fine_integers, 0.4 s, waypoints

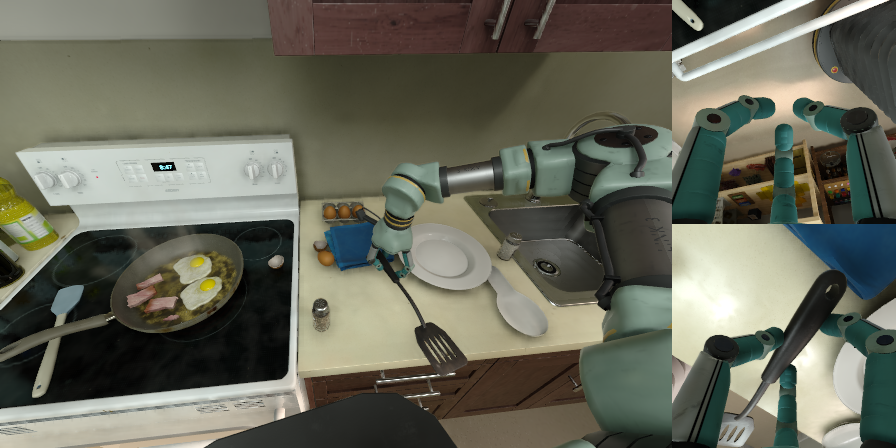R 494 -253 148, 6 5 -100, 9 -99 -5, 44, tips 0 -8 145, 33 24 147, -32 24 147. L 299 381 286, 0 0 -100, 0 -100 0, 20, tips 0 18 147, 15 -9 147, -15 -9 147. Base. Head -15 40. Camera 107 -22 650, 74 -20 -64, -27 -96 0
49375,-25332,14776,-30877,-1374,-1029,4366,0,-810,14527,3291,2447,14682,-3238,2413,14736,29889,38081,28623,31391,-3,48,1951,0,1777,14665,1533,-884,14658,-1543,-887,14673,0,0,0,-2698,6976

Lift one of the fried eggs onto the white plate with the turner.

49266,-25868,20374,-29809,9797,-2554,2871,0,1452,13092,3213,785,14486,-3033,650,14511,29905,38069,28618,31394,-4,39,1933,0,1728,14609,1534,-869,14695,-1544,-872,14709,-1,0,-2,-2698,6965
